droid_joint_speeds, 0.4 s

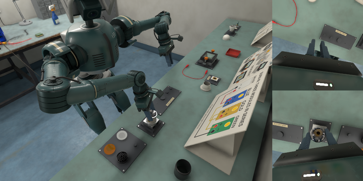R joints 105 31 -110 115 -101 65 65, 451 -67 89, 31 13 -94, 37 -93 0, 48. L joints 92 76 -78 141 -98 93 72, 353 272 158, 34 5 -94, 14 -99 0, 18. Torso joints 325. Base. Camera 714 -489 671, -48 58 -66, 79 62 -3

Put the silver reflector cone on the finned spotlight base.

[0.00, 0.00, 0.00, 0.00, 0.00, 0.00, 0.00, 0.43, 0.00, 0.00, 0.00, 0.00, 0.00, 0.00, 0.00, 0.83, 0.000, 0.000, 0.000, 0.000]
